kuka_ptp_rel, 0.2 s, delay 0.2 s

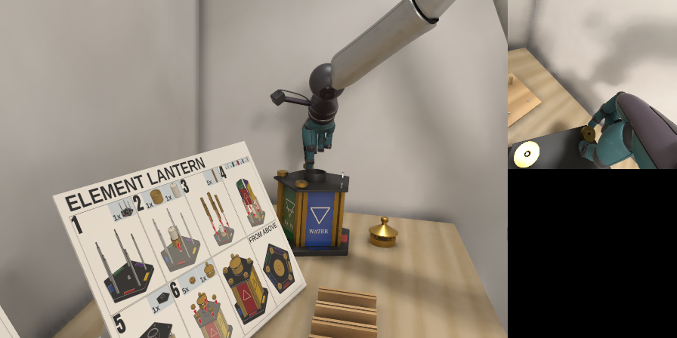R joints 19 35 -7 93 -44 38 85, 533 -308 967, -1 0 -100, 21 -98 0, 13, tips 17 26 124, 15 65 126, 7 44 70, -10 42 62, -21 40 56. Torso joints 683. Base. Camera 432 821 1255, 20 -94 -26, -98 -21 3

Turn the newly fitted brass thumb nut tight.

GRIP(8.0)
SET_thumb({thumb_x -10.5, thumb_y 7.0, thumb_z 0.2})
SET_index({index_x 9.9, index_y -5.4, index_z 0.2})
